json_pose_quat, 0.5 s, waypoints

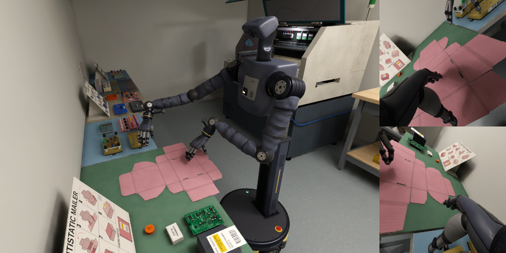R 671 -241 938, 4 11 -99, 47 87 11, 96, tips 15 -12 123, 21 106 124, 4 106 125, -13 107 122, -28 104 102. L 432 -25 898, 1 0 -100, -100 -4 -1, 96, tips 15 12 123, 21 -106 124, 4 -106 125, -13 -107 122, -28 -104 102. Base. Camera 790 947 1613, -28 -85 -45, -94 34 -5
{"right": {"position": [0.671, -0.241, 0.938], "rotation": [0.008, 0.244, 0.968, 0.057], "gripper": 0.096, "thumb": [0.015, -0.012, 0.123], "index": [0.021, 0.106, 0.124], "middle": [0.004, 0.106, 0.125], "ring": [-0.013, 0.107, 0.122], "little": [-0.028, 0.104, 0.102]}, "left": {"position": [0.432, -0.025, 0.898], "rotation": [0.004, -0.722, 0.691, -0.004], "gripper": 0.096, "thumb": [0.015, 0.012, 0.123], "index": [0.021, -0.106, 0.124], "middle": [0.004, -0.106, 0.125], "ring": [-0.013, -0.107, 0.122], "little": [-0.028, -0.104, 0.102]}, "base": [0.000, 0.000, 0.000]}

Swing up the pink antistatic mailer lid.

{"right": {"position": [0.676, -0.243, 0.939], "rotation": [0.013, 0.220, 0.974, 0.061], "middle": [0.005, 0.106, 0.126]}}
